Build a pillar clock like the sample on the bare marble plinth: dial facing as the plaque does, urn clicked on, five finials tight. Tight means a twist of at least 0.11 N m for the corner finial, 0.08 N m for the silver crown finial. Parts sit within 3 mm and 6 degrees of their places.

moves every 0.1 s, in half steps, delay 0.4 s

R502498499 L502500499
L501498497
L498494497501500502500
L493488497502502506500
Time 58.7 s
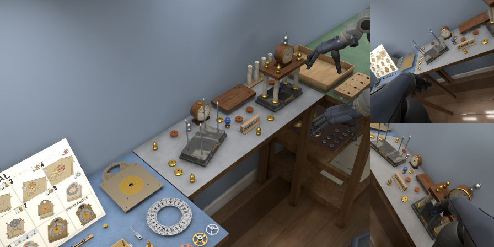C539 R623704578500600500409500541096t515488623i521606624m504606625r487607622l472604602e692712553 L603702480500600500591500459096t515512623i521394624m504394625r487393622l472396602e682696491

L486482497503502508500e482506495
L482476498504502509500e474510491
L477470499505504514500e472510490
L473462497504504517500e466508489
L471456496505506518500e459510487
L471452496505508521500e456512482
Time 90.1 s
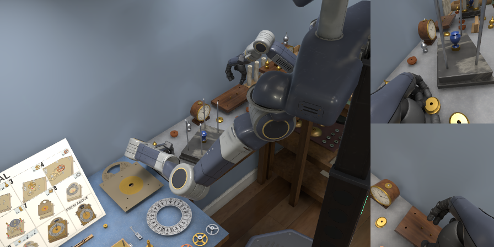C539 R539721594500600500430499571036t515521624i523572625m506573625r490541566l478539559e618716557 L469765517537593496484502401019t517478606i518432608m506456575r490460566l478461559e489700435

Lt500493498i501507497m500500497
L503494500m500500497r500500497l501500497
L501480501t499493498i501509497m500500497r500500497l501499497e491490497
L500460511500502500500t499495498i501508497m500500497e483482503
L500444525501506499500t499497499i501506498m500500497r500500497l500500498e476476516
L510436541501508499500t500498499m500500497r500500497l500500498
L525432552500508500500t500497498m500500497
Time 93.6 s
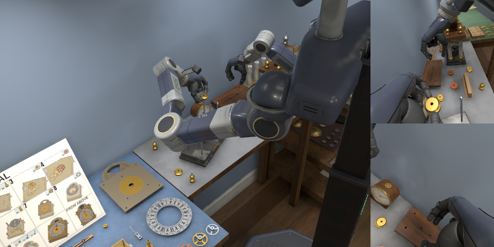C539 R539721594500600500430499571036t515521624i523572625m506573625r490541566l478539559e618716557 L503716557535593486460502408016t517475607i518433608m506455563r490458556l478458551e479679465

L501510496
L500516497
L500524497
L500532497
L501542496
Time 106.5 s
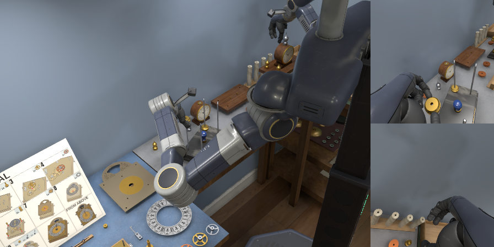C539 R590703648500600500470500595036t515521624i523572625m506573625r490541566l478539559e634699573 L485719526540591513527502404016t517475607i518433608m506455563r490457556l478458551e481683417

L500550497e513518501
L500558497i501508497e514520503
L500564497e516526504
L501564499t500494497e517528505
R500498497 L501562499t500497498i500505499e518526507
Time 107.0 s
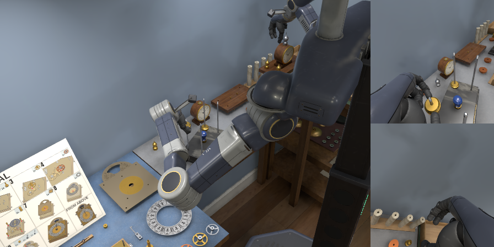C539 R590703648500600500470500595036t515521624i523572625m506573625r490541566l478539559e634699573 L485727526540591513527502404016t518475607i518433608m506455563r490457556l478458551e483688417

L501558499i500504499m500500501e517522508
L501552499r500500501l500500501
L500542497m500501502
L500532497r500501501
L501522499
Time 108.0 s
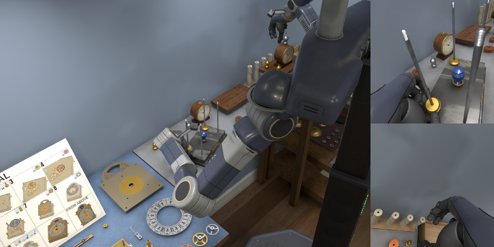C539 R590703648500600500470500595036t515521624i523572625m506573625r490541566l478539559e634699573 L485755526541590513527502404016t518475606i517433609m506456565r490458557l478458552e492699420

Lt499496499i501506498l500500499
Lt500499500i501502500l500499500
Lt500501500i500499500m500500501r500501501l500500501
Lt500503500i500498500
Lt499504501i499496500
Lt499505501i499495500
Lt498506501i499492500m500501504r500500502l500500501
Lt497506500m500500506l501503503
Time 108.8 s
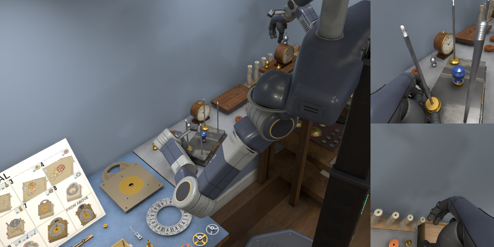C539 R590703648500600500470500596036t515521624i523572625m506573625r490541566l478539559e634699573 L485756526540591513528502404017t519475606i517432608m506456564r490458557l478458552e492699420

Lt497505500i499495500m500500506r500501506l500501503
Lt497504500m500500505
Lt499500500i500501499m500500504r500501506l501501505
Lt500496500i501506499m500500501r500500502l501501503
Lt500493499i501509498m500500497r500500498l501500499
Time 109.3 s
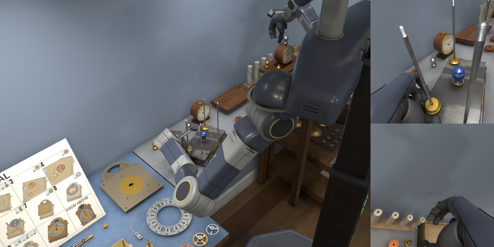C539 R590703648500600500470500596036t515521624i523572625m506573625r490541566l478539559e634699573 L485756527540591513528502404026t517481606i516424608m506456569r490458559l478460554e492699420

Lt500492498i501508498
Lt500501500i499497501m500500502r500500502l500500502
L501500499t500505501r500500502l500501503
L501498499t499507502i499494502r500500502
L500488494r500500501l500500501
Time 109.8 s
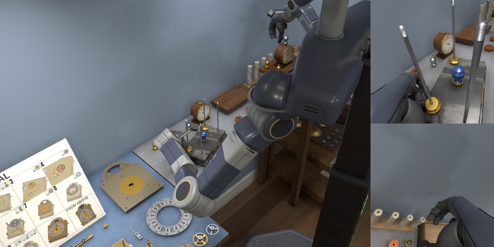C539 R590703648500600500470500595036t515521624i523572625m506573625r490541566l478539559e634699573 L485756526540591513528502404020t517478606i517430606m506456571r490459564l479460557e492699420

L496480487500502500500t498504500i500499500
L484478473500508503500t499500500
L474486455500516503500t500498500i500501500
L470504439500520503500t500498500e500490477
L471518432499522504500e503494477
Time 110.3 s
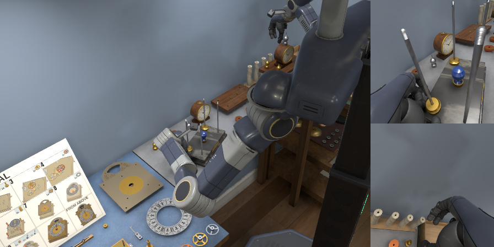C539 R590704648500600500470500595036t515521624i523572625m506573625r490541566l478539559e634699573 L485754526540591513527501404027t517482607i516425608m506456574r490460566l479461559e492699420

L475524434499522504500e505498483
L480526444500520503500e506500491
L488528463500514503500
L496526482499508501500
L500516492
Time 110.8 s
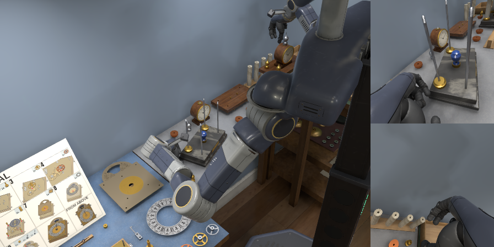C539 R590703648500600500470500596036t515521624i523572625m506573625r490541566l478539559e634699573 L478755512539592506511502401025t516481607i516426608m506456574r490459566l478461559e492697414

hold
hold
hold
L501506499501500501500
L501514501
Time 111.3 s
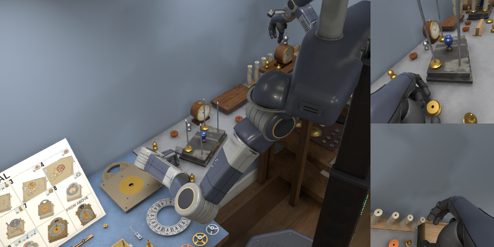C539 R590703648500600500470500596036t515521624i523572625m506573625r490541566l478539559e634699573 L475761505538593502502501400025t516481607i516426608m506456574r490459566l478461559e493698413

L500518500
L501514499
L501508499
hold
hold
hold
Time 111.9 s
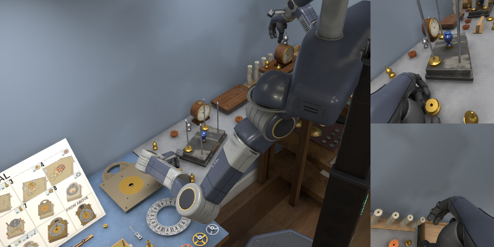C539 R590703648500600500470500596036t515521624i523572625m506573625r490541566l478539559e634699573 L475764505537593502502502400025t516481607i516426608m506456574r490459566l478461559e494699414

Lt500497500i500504500
Lt500496500i501505500
Li501505500
Lt500497500i501505500
Li501505500
Lt500497500i500505500
Lt499500500i500501499
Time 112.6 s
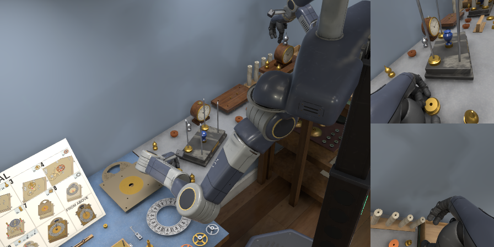C539 R590703648500600500470500595036t515521624i523572625m506573625r490541566l478539559e634699573 L475765505537593502502502400022t517479606i517429608m506456574r490459566l478461559e494699415

Lt499496499i500503498m500500498r500500498l500500499
Lt500494498i501506497m500500497r500500497l501500497
Lt500493498i501507497m500500497
L501498499t500493498i501509497m500500497r500500497l501499497
L504484499500498500500m500500497r500500497l501500498
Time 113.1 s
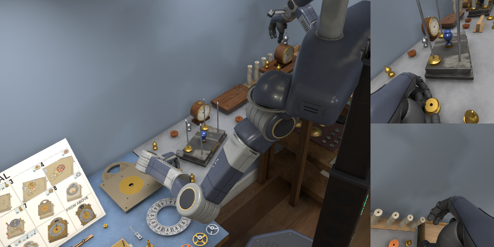C539 R590703648500600500470500596036t515521624i523572625m506573625r490541566l478539559e634699573 L475765505537593502502502400017t517477606i517434608m506456574r490459566l478461559e494699415

L507464499500496500500t500494498i501508497m500500497l500500498
L517442500501488501500t500497498i501506498m500500497r500500497l500500498e501482467
L528424500501480501500i501505498m500500497l500500498e507478453
L537410500501476499500t500496498i501506498m500500497r500499497l500499498e509476453
L538402501501474499500i501507497m500500497l500499498e507472456
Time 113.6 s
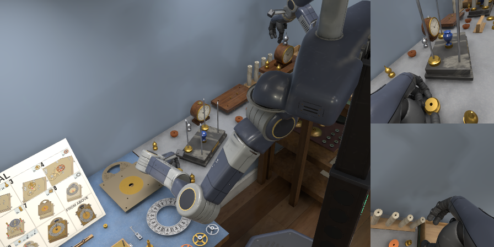C539 R590703648500600500470500596036t515521624i523572625m506573625r490541566l478539559e634699573 L476764505537593502503501400016t517475607i517433608m506456570r490459562l479460556e494699414

L537398502500472500500t499495498i501508497
L540398505501472499500t500494497i502509496m500499498r499499498l500499499
L541402515501472499500t500493497l500499499
L543408525500472497500r499499499
L541422541500476497500r500499499
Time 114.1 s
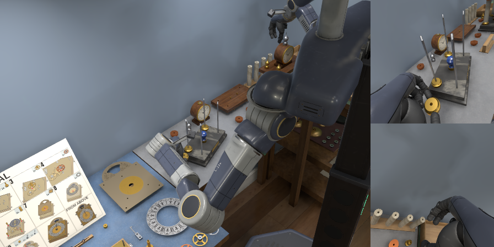C539 R590703648500600500470500596036t515521624i523572625m506573625r490541566l478539559e634699573 L483742506536593510521502402016t517475607i517433608m506456565r491459558l479460552e496693402

L540444551500480500500
L533476544500486500500
L523498528500492497500e483506534
L511504511501496499500e493502516
Le499500504
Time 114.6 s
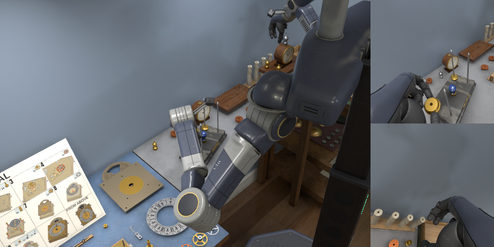C539 R590703648500600500470500596036t515521624i523572625m506573625r490541566l478539559e634699573 L494717512532593519545502411016t517475607i518433608m506455563r490458556l478458551e492688402

L501500496500500500500
hold
hold
L499504499
L497510497
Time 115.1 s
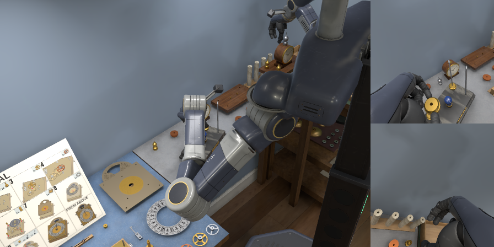C539 R590703648500600500470500595036t515521624i523572625m506573625r490541566l478539559e634699573 L499714519531593521552502414016t517475607i518433608m506455563r490457556l478458551e488689410

L499510496
L500508497
L500508497
L500508497
L501510499
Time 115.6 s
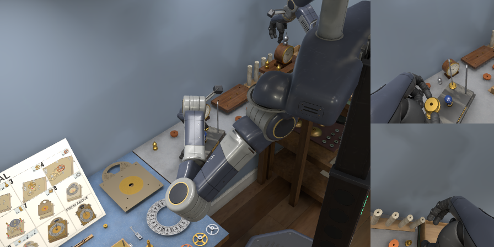C539 R590703648500600500470500596036t515521624i523572625m506573625r490541566l478539559e634699573 L498716519531593521552502414016t517475607i518433608m506455563r490457556l478458551e488689410

L500508497
L500510497
L500514497
L501524499
L501532499
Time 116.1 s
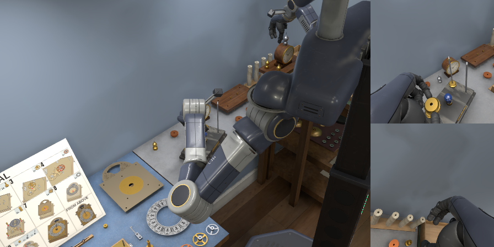C539 R590703648500600500470500596036t515521624i523572625m506573625r490541566l478539559e634699573 L498718519531593521551502414016t517475607i518433608m506455563r490457556l478458551e489690409

L500542497
L500552497
L501558499e520516494
L500562497e518514496
L500564497e520516497
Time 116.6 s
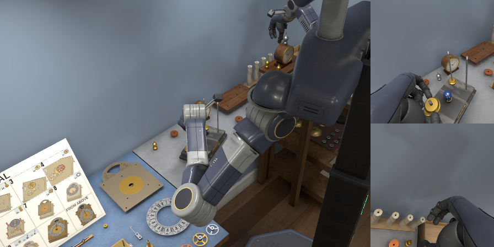C539 R590703648500600500470500596036t515521624i523572625m506573625r490541566l478539559e634699573 L498724519531593521552502414016t518475607i518433608m506455563r490457556l478458551e492693408

L500564497e518516501
L500558497e516514501
L501550499t500494497i501508497e511512503
L500542497t500493497
L500532497t500494497
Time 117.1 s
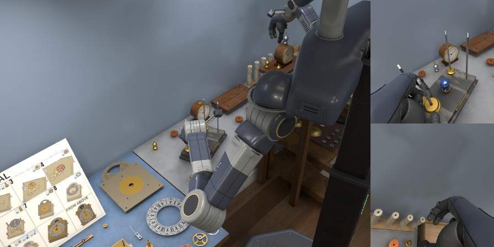C539 R590703648500600500470500595036t515521624i523572625m506573625r490541566l478539559e634699573 L498741519531593521552502414016t518475607i518433608m506455563r490457556l478458551e498698407

L501522499t499497498i500506498
L500514497t499498498i500505499r500500501
L500506497m500500501l500500501
L500504497t499497498i501505498
Li501506497
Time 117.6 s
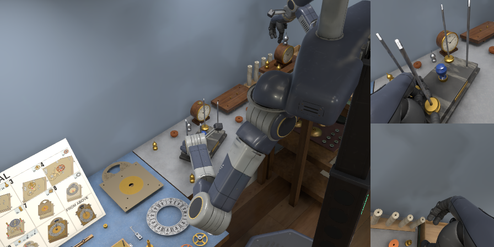C539 R590703648500600500470500596036t515521624i523572625m506573625r490541566l478539559e634699573 L498754519531593521552502414016t518475607i518433608m506455563r490457556l478458551e501701407

Lt499496498i501507497
R501496499 Li501506498m500500499
R509486503 Lt500499500i501502500m500500499
R520472508500502500500 L500502497t500501500i500499500m500500501
R533454515500506500500 Lt500503500i500498500m500500501
R543440519500508500500 L501498499t499504501i499497500
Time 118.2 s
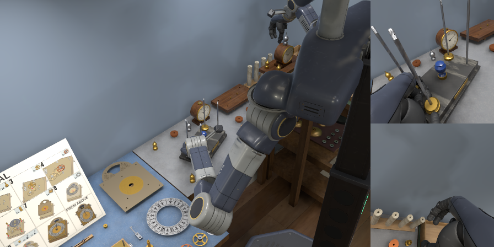C539 R590703648500600500470500595036t515521624i523572625m506573625r490541566l478539559e634699573 L498756519531593521552502414016t518475606i517433608m506455564r490457557l478458552e501701407

R548430522501508501500 L500484497t499505501i499496500
R554424525500508500500e523442531 L501466496501502501500t497506501i499494500m500501504r500500503l500501501
R557420525500508500500 L499442493501506504500t499502499m500501507r500500504l501503503
R555420526500508500500 L497422492503508506500i500498499m500501507r500501503l500501503
R551428525500508500500 L500408492506510506500m500500505r500503504
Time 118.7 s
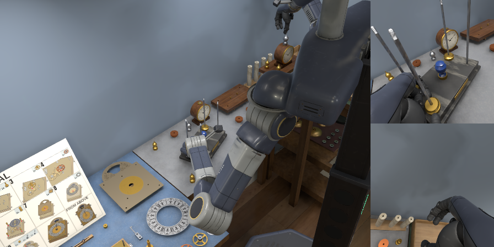C539 R598692652500600500475500597036t515521624i523572625m506573625r490541566l478539559e636693577 L498755519531593521552502414021t518478607i517430608m506455564r490457557l478458552e501701407

R544436521500506500500 L500402492506512506500t500499500m500500503r500502505l500500502
R536450515500506500500 L500396494504512507500m500500502e458448498
R524464510 L504396501503510506500r500500502l501500502e455450506
R513482504503502500500 L519406518501502501500m500500501r500500501e456468533
R504494499 L537424536499494499500r500500501l500500502e455488563
